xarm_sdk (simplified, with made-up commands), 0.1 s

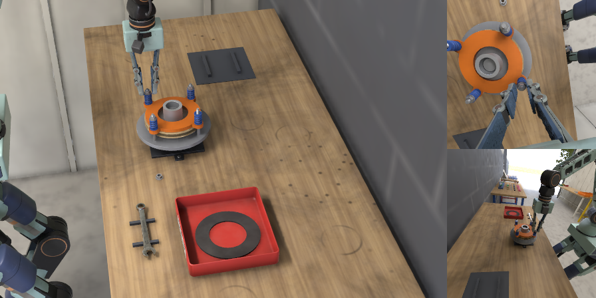R 470 56 143, -1 0 -100, -100 -1 1, 22. Base. Camera 363 -1563 1231, 14 76 -63, 98 -19 -1
arm.set_servo_cartesian([470.3, 55.9, 142.6, 179.6, 0.2, -89.6])
arm.set_gripper_position(134)
base.move(0.0, 0.0, 0.0)

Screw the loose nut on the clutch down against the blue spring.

arm.set_servo_cartesian([470.2, 56.3, 142.6, 179.9, 0.6, -60.0])
base.move(0.2, -0.1, 0.0)
